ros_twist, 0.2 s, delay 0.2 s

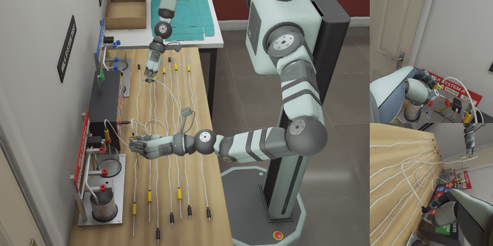R 484 -149 110, 34 -5 -94, 14 99 0, 0, tips 13 29 104, 13 47 106, 6 37 55, -9 32 49. L 517 335 255, 73 -62 -29, -68 -72 -16, 7, tips 13 -31 103, 20 -50 104, 6 -51 104, -9 -37 47. Base. Camera 437 1113 1039, -6 -73 -68, -100 7 1

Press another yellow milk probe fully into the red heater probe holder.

right_twist: {linear: {x: 0.083, y: 0.084, z: -0.116}, angular: {x: -0.01, y: 0.01, z: 0.17}}
right_gripper: {position: 0.000}
right_thumb: {thumb_x: 0.000, thumb_y: 0.000, thumb_z: 0.000}
right_index: {index_x: 0.000, index_y: 0.000, index_z: 0.000}
right_middle: {middle_x: 0.000, middle_y: 0.000, middle_z: 0.000}
right_ring: {ring_x: 0.000, ring_y: 0.000, ring_z: 0.000}
left_twist: {linear: {x: 0.143, y: -0.001, z: -0.008}, angular: {x: -0.46, y: -0.24, z: 0.25}}
left_gripper: {position: 0.000}
left_thumb: {thumb_x: 0.000, thumb_y: 0.000, thumb_z: 0.000}
left_index: {index_x: 0.000, index_y: 0.000, index_z: 0.000}
left_middle: {middle_x: 0.000, middle_y: 0.000, middle_z: 0.000}
left_ring: {ring_x: 0.000, ring_y: 0.000, ring_z: 0.000}
cmd_vel: {linear: {x: 0.000, y: 0.000}, angular: {z: 0.00}}
